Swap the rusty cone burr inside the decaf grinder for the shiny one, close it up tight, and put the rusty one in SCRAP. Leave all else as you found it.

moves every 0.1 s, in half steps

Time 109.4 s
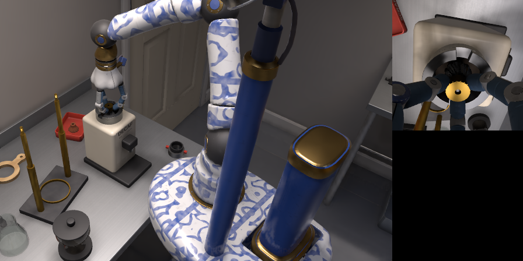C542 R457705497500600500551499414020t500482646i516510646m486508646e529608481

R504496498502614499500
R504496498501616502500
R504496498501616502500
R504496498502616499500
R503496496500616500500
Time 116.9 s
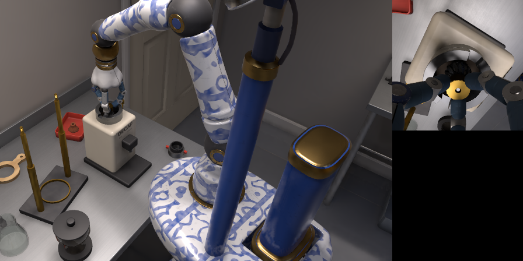C542 R458705497501600500584499446019t500483646i517508646m486509645e511601451

R499494498t500502499i498499499m502499499
R499484498t500499500i501499500m500501500
R501472497501500502500t500499500i501500500m499501500
R506460499504492505500t500498500i501500500m498501500
R515458504508482507500t500494500i504503500m495503500
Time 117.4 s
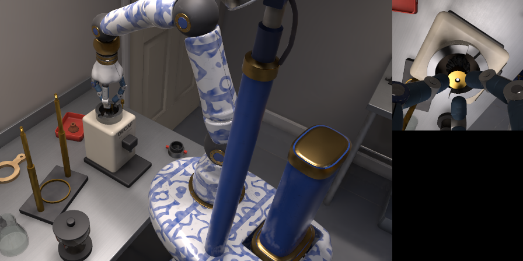C542 R458699496498600502586503449023t500480646i519508647m484511646e514599449

R535464512512476512500t500489500i508507500m490505501
R556476520516474515500t500485500i512509500m485507501
R574494530520472515500t500487500i510508500m487506501
R582510534523472511500i507505500
R580524533522472505500
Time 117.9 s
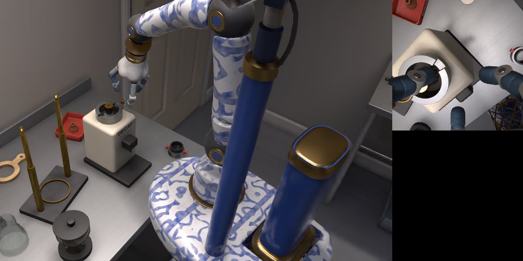C542 R474697504484597517594520474056t500464646i531517647m469518647e531595443

R574532531521470501500
R571538529518468496500
R569542525518468491500
R563544521514468487500
R561550518510466484500
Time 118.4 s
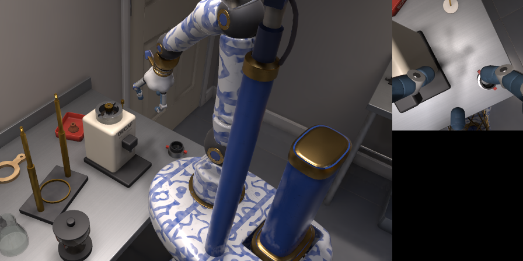C542 R492708511483595526599516505057t500463646i532518647m468519647e536594442

R558554515505466482500
R559560512500466482500
R554566508493470481500
R554572506484474481500
R548580504477476480500
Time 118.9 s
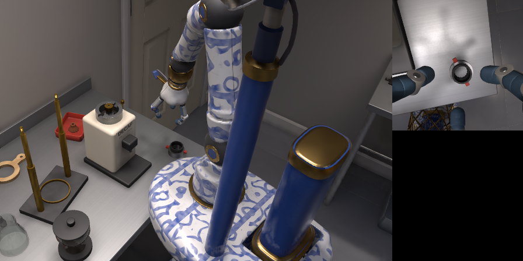C542 R507725512492598516595502532057t500463646i532518647m468519647e527597454

R542582500476476482500
R530576499482472486500
R523568498487468491500
R513556499491464495500
R508546498495462498500
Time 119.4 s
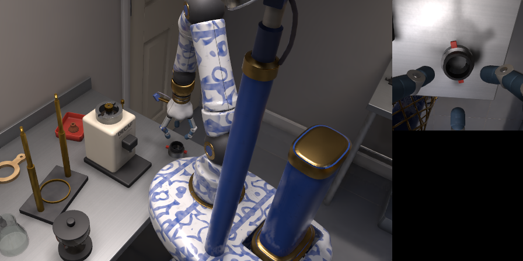C542 R513743512499600501582500557057t500463646i532518647m468519647e520607474

R504538500496464497500
R503530501499466498500
R500516500500478500500
hold
hold
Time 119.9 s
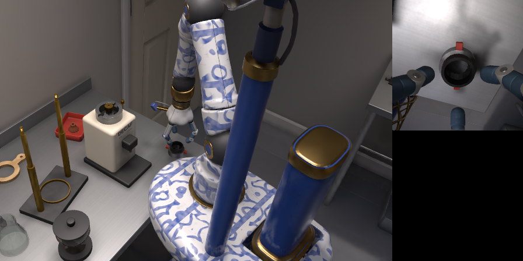C542 R514748512500600500569500572057t500463646i532518647m468519647e520610481

hold
hold
hold
R502510499
R503520501
R501528502
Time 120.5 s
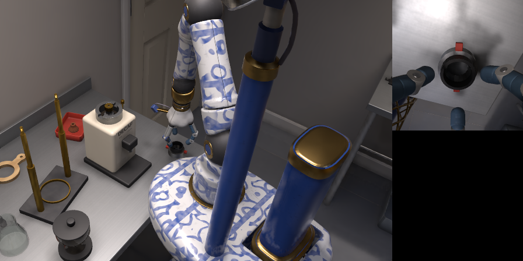C542 R514751512500600500570500572057t500463646i532518647m468519647e520612482

R498532501
R500532500
R501528502
R502522499
R499516498
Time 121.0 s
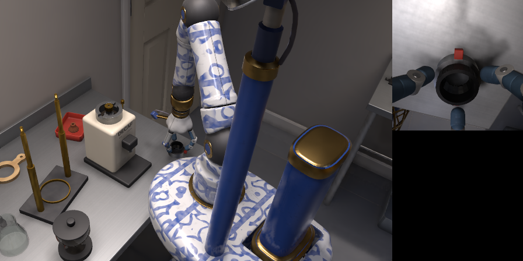C542 R514758512500600500570500572057t500463646i532518647m468519647e519617489

R499508498
R500502500
R502500499499500498500
hold
hold
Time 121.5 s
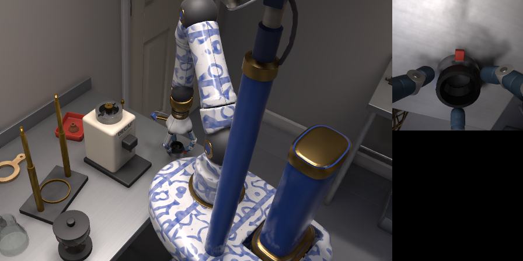C542 R514759512500600500570500572057t500463646i532518647m468519647e518618489

R500500500
hold
R498500501
R499502503
hold
R500500500
hold
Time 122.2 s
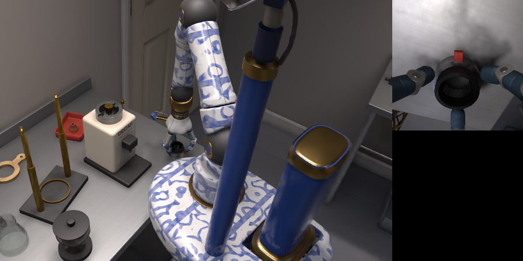C542 R514759512501600500570500572057t500463646i532518647m468519647e518618490

hold
Rt500505500i495498500m505497500
hold
Rt500505500
Rt500505500i496497500m505497500
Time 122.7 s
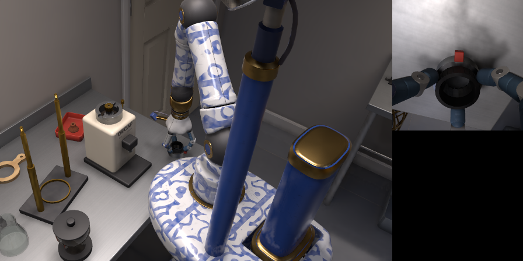C542 R514759512500600500570500572047t500468646i527516647m473516647e518618490

Rt500505500i496497500m505497500
Rt500499500i496497500m505497500
Rt500503499i497498499m504497498
Rt500507497i491495496m509494496
Rt500512496i486493494m513492494
Rt500512496i486493494m514492494
R500494500
R500484500
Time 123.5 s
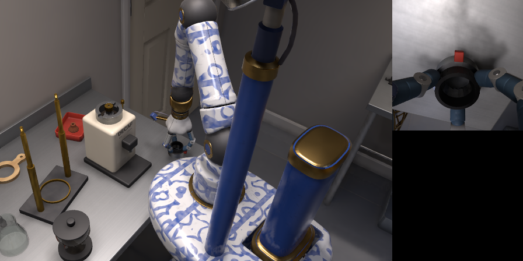C542 R514759512500600500570500572042t500470646i525515646m475514647e518618489

R500470500500494500500
R500456500501484502500
R499438498501474502500
R496422497503468501500
R491412495510468502500
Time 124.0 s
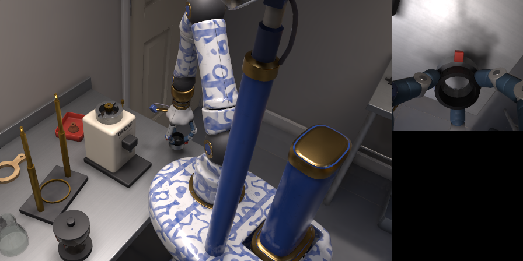C542 R514746512499600501557499582042t500470646i525515646m475515647e522609479

R484402494515470504500
R479396492520472506500
R472394491524474509500
R464400488520474506500
R456402486512470503500
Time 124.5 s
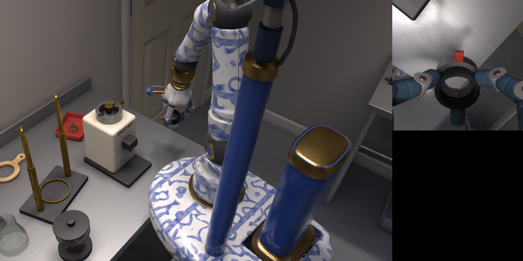C542 R507719510492598519534485593042t500470646i525515646m475515647e533595451

R447408485504466500500i488492495m514491494
R438412485498466496500
R431420484495466494500
R421426482493464494500
R413436479494464496500
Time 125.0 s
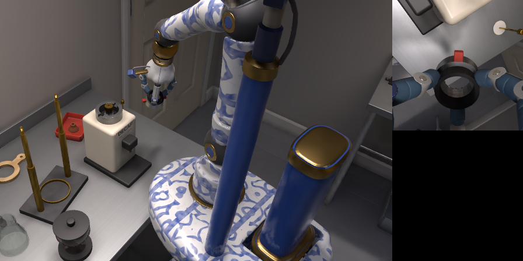C542 R493699506490598517506484598042t500470646i525514646m475514647e538594439

R407448475496464495500
R402460475496464495500
R404476474493466494500
R409492476491466491500
R423508481490468489500
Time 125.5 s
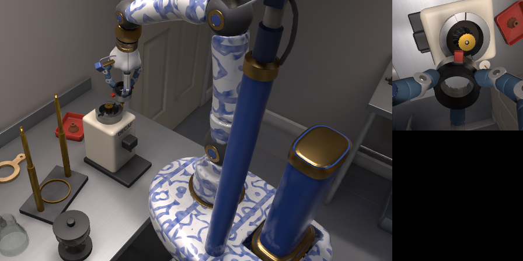C542 R466688499492599507471491595042t500470646i525514646m475514647e529595446

R443520487490468489500
R463528493492466488500
R483524497494474492500
R495512498
hold
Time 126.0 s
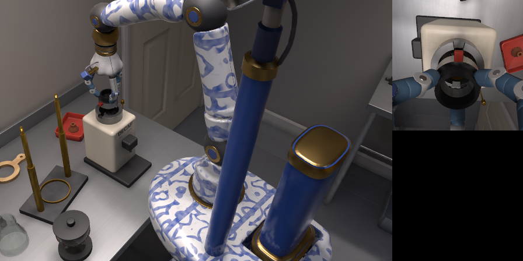C542 R458694497500600500449500586042t500470646i525514646m475514647e519599454

hold
R501498502500500500500
R501500502
R501506502
R499508503500502500500
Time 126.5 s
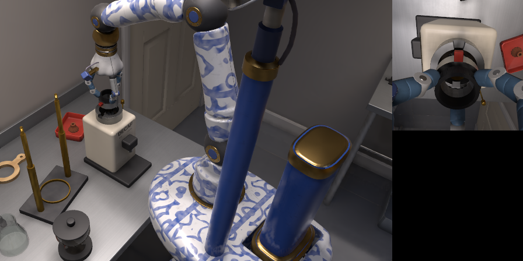C542 R458695497500600500449500586042t500470646i525514646m475514647e519599454

R499510503
R501510502
R502510499
R502510499
R500510500
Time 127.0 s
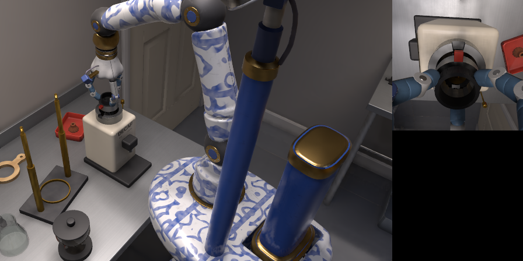C542 R458698497500600500450500586042t500470646i525514646m475514647e518599455

R500510500
R500510500
R500510500
R500510500m513490494
R500510500
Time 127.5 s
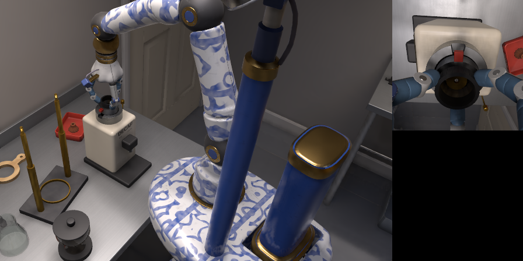C542 R458700497500600500450500586042t500470646i525514646m475514647e517600456

R502510499
R502510499
R500510500
R500510500
R500510500
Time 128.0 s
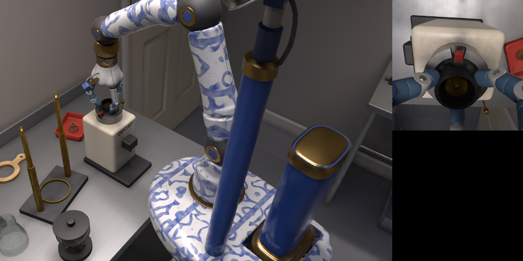C542 R458704497500600500450500587042t500470646i525514646m475514647e516601457

R500510500
R500508500
R500506500
hold
hold
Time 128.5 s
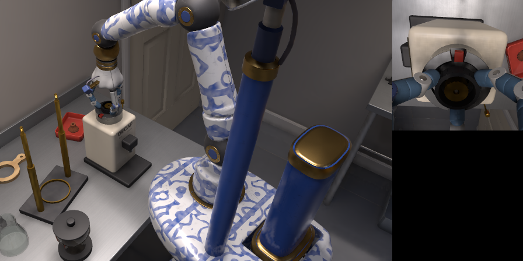C542 R458706497500600500450500587042t500470646i525514646m475514647e515601458

Rt500509497i490494496m511492495
R502498499t500504499i496497499m505497498
R502488499t500499500i501500500m499500500
R502474499i501500500m499500500
R500462496504490505500t500498500i501501500m499500500
R501458488508480507500t500498500i502501500m498501500
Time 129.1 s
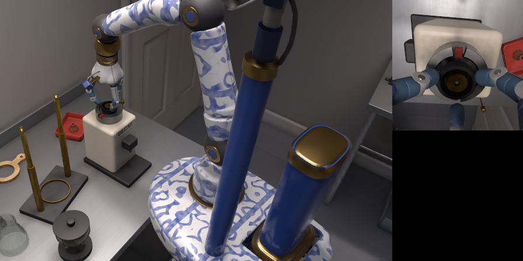C542 R458700497498600502446497584045t500468646i526515646m474515647e517600456

R503458470510474513500t500493500i506504500m493504500
R502464448512472516500t500488500i511507500m489507500
R500478429512470516500t500484500i515509500m485509500
R497492419511470515500t500482500i516510500m484510500
R493502419508468512500t500481500i517510500m483510500
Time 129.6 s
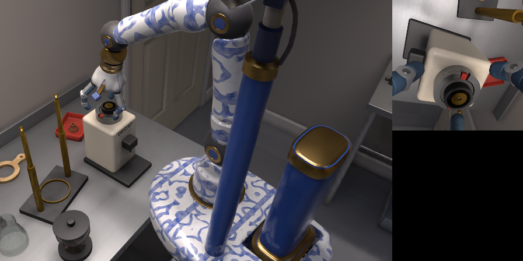C542 R457694481483598510427480566085t500448647i543525647m456525647e530595442

R491508420507466510500i513507500m487508500
R488514424505464506500
R485516425505464506500
R483518426504464505500
R484520428504464503500
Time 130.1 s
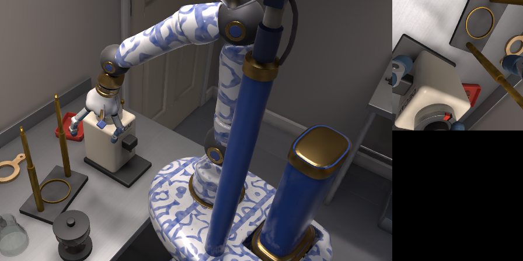C542 R454699461474596509411473538108t500438647i553531647m446531647e535594435

R484524428504464503500
R482526429503464505500
R482526429503464505500
R483528431504466503500
R484530433504464500500
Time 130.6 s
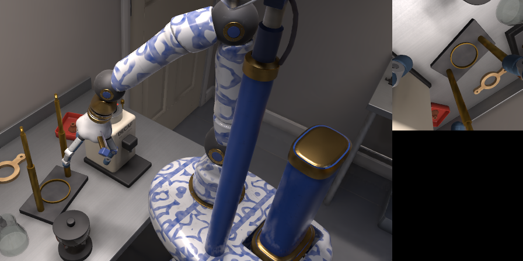C542 R449706442470595503405469507108t500438646i554531647m446531647e532594436

R483532431503464496500
R483534431503464492500
R485536430504466489500
R487540429504468485500
R488544428502470481500
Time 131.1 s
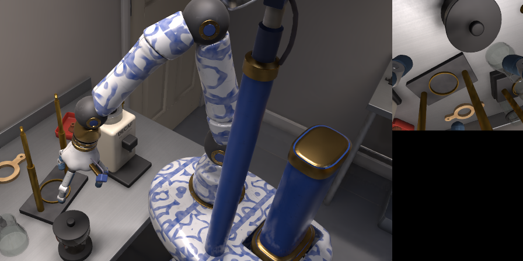C542 R446715423479598498405479476108t500438646i554531647m446531647e518597439

R491546434503470479500
R492546442505470478500
R497542455506468480500e428536507
R500538467506468484500
R500532480503466488500
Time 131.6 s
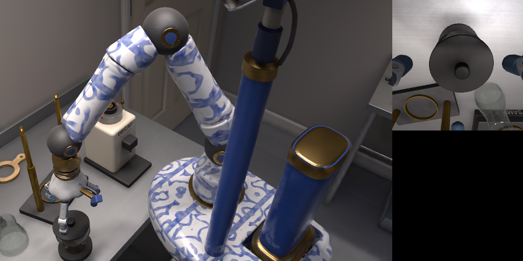C542 R445726411497600500414497449108t500438646i554531647m446531647e498605440

R500526487502466490500
R500514496500480496500
hold
hold
R500500500500500500500
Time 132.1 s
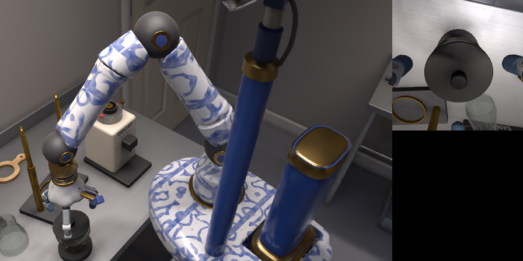C542 R445729410500600500421500439108t500438646i554531647m446531647e494609441

R498502501
R497510499
R496522500
R496534500
R496540500
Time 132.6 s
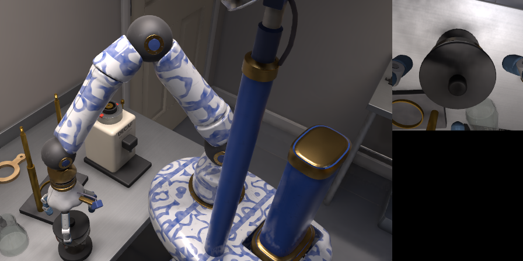C542 R444734410500600500421500439108t500438646i554531647m446531647e490611440

R498540501
R500536500
R500530500501500502500
R500522500
R500510500
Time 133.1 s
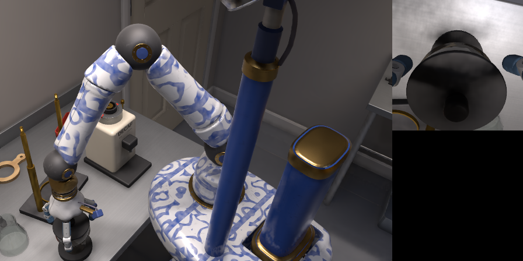C542 R444742410500600500421500439108t500438646i554531647m446531647e485615438

hold
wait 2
Rt500505500i498499500m501499500
Rt500508500i496498500m503498500
Rt500506500
Rt500502500i496498500m503498500
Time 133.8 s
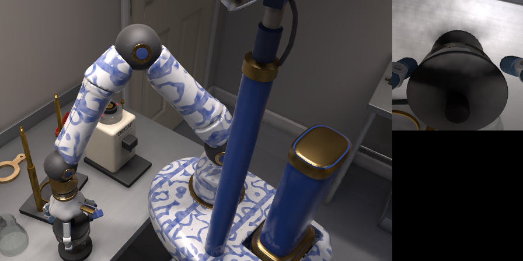C542 R444742410500600500421500439099t500445647i550529647m449530647e485615438

Ri496498500m503498500
Ri496498500m503498500
Rt500501500i496498500m504498500
Rt500503500i496498500m504498500
Ri496498500m504498500
Rt500499500i501500500m504498500
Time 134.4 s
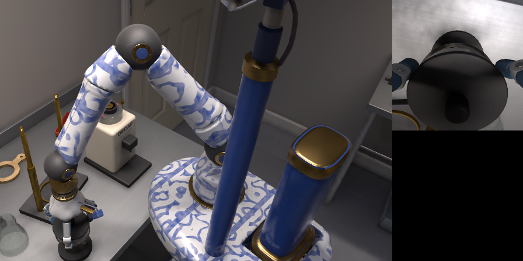C542 R444742410500600500421500439091t500445647i546527647m454526647e485615438

Rt500498500i501500500m504498500
Rm504498500
Rm504498500
Rm504497500
Rm504497500
Rt500505500i495497500m504497499
Rt500511500i487493499m511494498
Rt500517499i480489497m518490496
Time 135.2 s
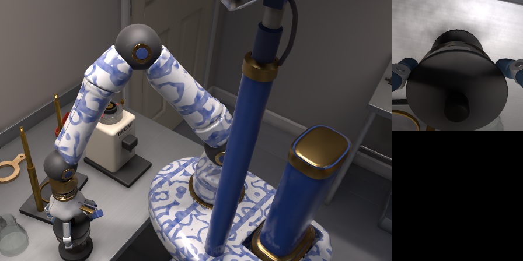C542 R444742410500600500421500439086t500446647i545526647m460523647e485615438

R502498499i480489497m519489496
R502490499i481488497
R500478500
R500462504500496500500
R501448506500492500500
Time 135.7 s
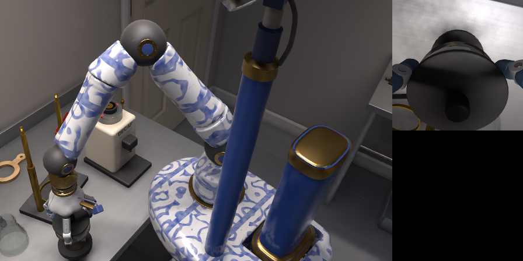C542 R444737410500600500422500437084t500446647i545526647m461523647e487613439

R503430516500490500500
R505418529499490498500
R508412545499490498500
R508410556499488498500
R510410564500488500500
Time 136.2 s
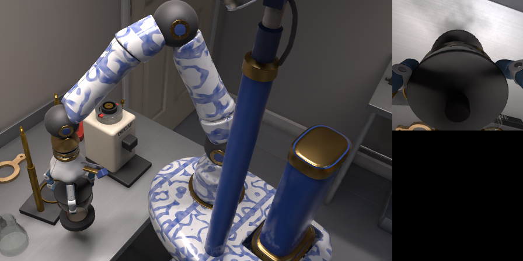C542 R446715421500600500429500430084t500446647i545526647m461523647e503603445

R513412569500490500500
R513416575502490499500
R512418578501488497500
R513422580499488498500
R516426581500488500500
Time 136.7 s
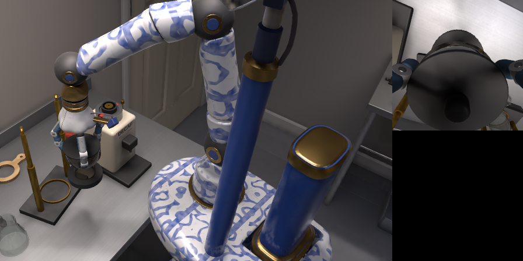C542 R449696438500600500436500423084t500446647i545526647m461523647e521597444

R517426587502488499500
R518428589502490499500
R518436589502490499500
R521438592502490499500
R522446594502488499500
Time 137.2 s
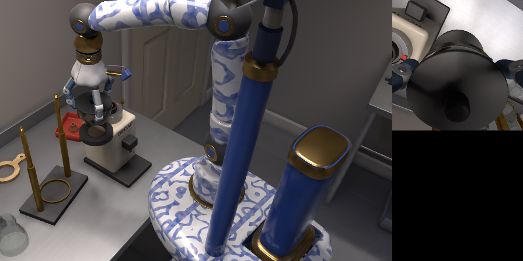C542 R454677464500600500445500417084t500446647i545526647m461523647e529595441

R522456594502488499500
R521478587502490499500
R517498574499490498500
R510518550500488500500
R506530526502490499500
